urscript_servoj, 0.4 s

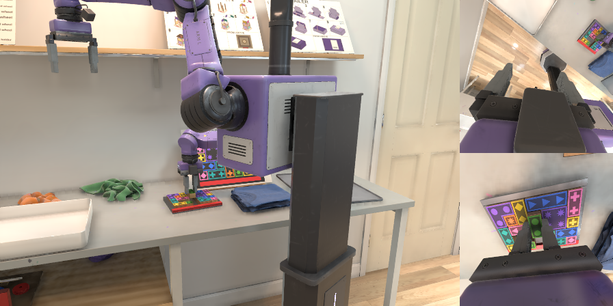R joints 55 15 109 76 21 108 40, 519 -36 55, 0 0 -100, -33 -94 0, 24. L joints 159 -16 -48 83 63 -114 -6, 442 408 539, 0 0 -100, 0 -100 0, 94. Torso joints 830. Base. Camera -539 753 526, 70 -67 -23, -69 -72 0
servoj([0.9515, 0.2701, 1.9014, 1.3318, 0.3581, 1.8840, 0.7003]) # right
rq_move(189) # right
servoj([2.7728, -0.2717, -0.8442, 1.4550, 1.1055, -1.9853, -0.1012]) # left
rq_move(0) # left
set_torso([0.830])
set_base([0.000, 0.000, 0.0000])

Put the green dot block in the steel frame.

servoj([0.9325, 0.2580, 1.9005, 1.3016, 0.3551, 1.8512, 0.7024]) # right
rq_move(204) # right
set_base([0.000, 0.000, -0.0003])
